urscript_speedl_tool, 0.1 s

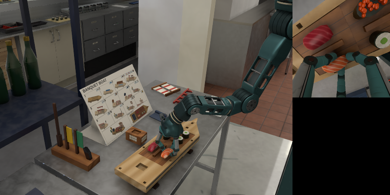R 117 746 944, -1 100 0, 99 1 -11, 27, tips 0 -21 152, 19 11 152, -20 11 152. Base. Camera 831, 1 46 89, 100 -2 0

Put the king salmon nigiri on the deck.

speedl(in_tool([0.000, -0.001, 0.003, 0.00, 0.00, 0.00]), a=5)
rq_move(214)
set_thumb([0.000, -0.013, 0.004])
set_index([0.010, 0.000, 0.005])
set_middle([-0.020, 0.020, 0.015])
set_base([0.000, 0.000, 0.00])
